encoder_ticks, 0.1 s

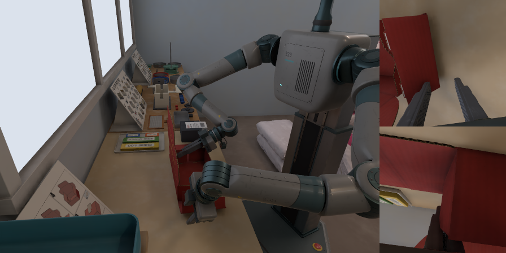R joints 64 28 -117 122 -6 -108 121, 572 -164 54, 86 -22 -46, 25 97 0, 2. L joints 57 37 -64 81 86 -72 22, 676 169 57, 4 -48 -88, 22 86 -46, 48. Torso joints 725. Base. Camera 915 667 644, -38 -81 -45, -91 42 1
2771,2370,718,3439,1981,824,3420,2,2697,2471,1323,2972,3025,1234,2297,48,725,0,0,2048

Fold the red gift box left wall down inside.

2770,2370,717,3432,1986,838,3418,0,2678,2491,1330,3103,2940,1302,2427,48,725,0,0,2048
